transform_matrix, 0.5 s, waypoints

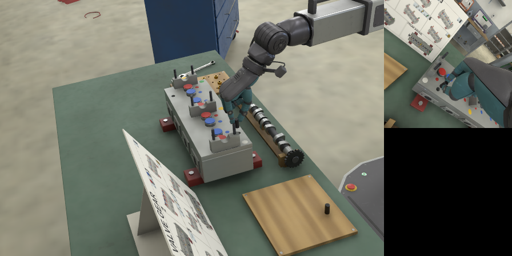R 787 145 139, 0 0 -100, 100 0 0, 0, tips 15 42 121, 16 63 122, 7 33 71, -8 29 64, -17 31 57. Base. Camera 1156 1193 850, -19 -82 -55, -95 29 -12
matrix: -0.002 1.000 -0.001 0.787 1.000 0.002 -0.003 0.145 -0.003 -0.001 -1.000 0.139; gripper: 0.000; thumb: 0.015 0.042 0.121; index: 0.016 0.063 0.122; middle: 0.007 0.033 0.071; ring: -0.008 0.029 0.064; little: -0.017 0.031 0.057
base: 0.000 0.000 0.000

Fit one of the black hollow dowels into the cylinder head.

matrix: -0.001 1.000 0.000 0.787 1.000 0.001 -0.005 0.144 -0.005 0.000 -1.000 0.134; thumb: 0.016 0.047 0.119; index: 0.016 0.059 0.121; middle: 0.007 0.033 0.075; ring: -0.008 0.030 0.068; little: -0.016 0.031 0.062
